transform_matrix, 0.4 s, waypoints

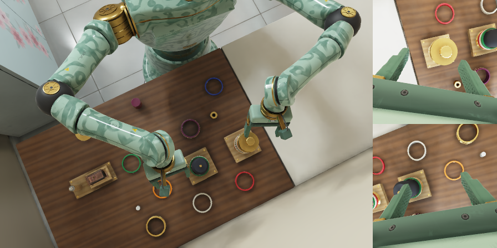R 634 -243 999, 42 0 -91, 0 -100 0, 86. L 602 66 999, 38 -15 -91, -35 -94 1, 86. Base. Camera 612 -190 1924, -13 5 -99, 36 93 0
right matrix: 0.907 -0.003 0.422 0.634 -0.003 -1.000 -0.001 -0.243 0.422 -0.001 -0.907 0.999; gripper: 0.086
left matrix: 0.858 -0.346 0.379 0.602 -0.312 -0.938 -0.150 0.066 0.408 0.011 -0.913 0.999; gripper: 0.086
base: 0.000 0.000 0.000

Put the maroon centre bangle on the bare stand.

right matrix: 0.860 -0.338 0.383 0.563 -0.312 -0.941 -0.129 -0.337 0.404 -0.009 -0.915 0.924
left matrix: 0.717 -0.596 0.361 0.529 -0.523 -0.803 -0.285 -0.059 0.460 0.015 -0.888 0.966
